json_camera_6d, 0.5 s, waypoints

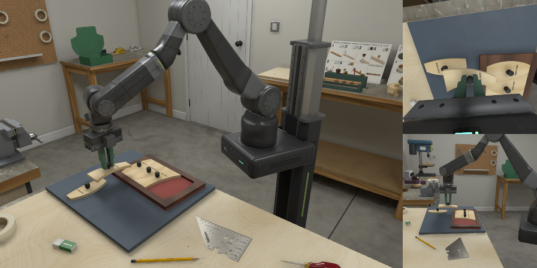R -308 99 999, 1 91 41, 66 -31 68, 14. Camera 594, -2 -91 -41
{"arm": {"position": [-0.308, 0.099, 0.999], "rotation": [-0.749, -0.267, 0.606, 0.662, -0.314, 0.680], "gripper": 0.014}}

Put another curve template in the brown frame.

{"arm": {"position": [-0.152, 0.106, 0.980], "rotation": [-0.725, -0.269, 0.634, 0.688, -0.310, 0.656], "gripper": 0.000}}
